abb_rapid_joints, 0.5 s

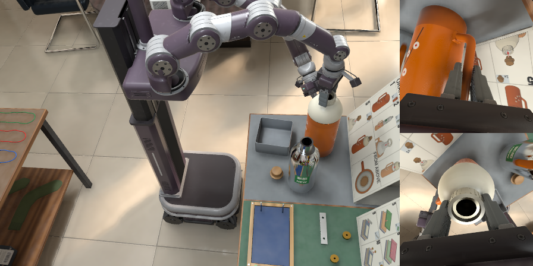R joints -11 64 8 57 0 52 -140, 592 -90 303, 0 0 -100, -48 -88 0, 56. L joints -5 93 8 55 -70 -40 29, 608 10 130, 45 -64 -62, 82 58 -1, 19. Torso joints 917. Base. Camera 423 -1042 1344, -20 58 -79, 98 16 -13
T_ROB_R: MoveAbsJ [-10.7,63.9,7.5,56.7,-0.3,51.8,-140.2], vmax, fine, tool0;
T_ROB_R: g_MoveTo 56.3;
T_ROB_L: MoveAbsJ [-4.6,93.3,8.2,55.2,-70.3,-39.8,28.6], vmax, fine, tool0;
T_ROB_L: g_MoveTo 19.4;
Set_torso [917.2];
Set_base [0.0,0.0,0.0];

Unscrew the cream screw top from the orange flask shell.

T_ROB_R: MoveAbsJ [-10.7,63.0,8.2,57.4,-0.2,50.6,-168.8], vmax, fine, tool0;
T_ROB_R: g_MoveTo 71.3;
T_ROB_L: MoveAbsJ [-4.7,93.3,8.2,55.1,-70.2,-39.7,28.6], vmax, fine, tool0;
T_ROB_L: g_MoveTo 7.2;
